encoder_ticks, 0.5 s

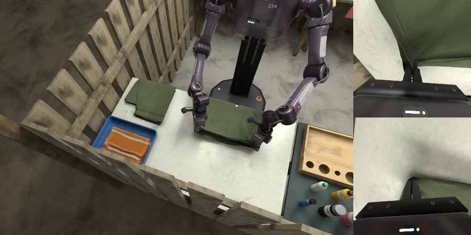R joints 26 10 -15 73 -33 -71 106, 634 -171 58, 38 0 -93, -80 -50 -33, 3. L joints 40 22 -38 67 -55 -55 -36, 636 170 59, 38 0 -93, -80 50 -32, 2. Torso joints 804. Base. Camera 1111 -2 1211, -39 -24 -89, -35 93 -9
2345,2161,1874,2873,1672,1244,3259,3,2506,2300,1614,2808,1418,1423,1636,2,804,0,0,2048

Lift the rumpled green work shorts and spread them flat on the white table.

2349,2161,1872,2865,1675,1247,3258,0,2509,2298,1612,2800,1422,1425,1632,0,804,35,0,2049
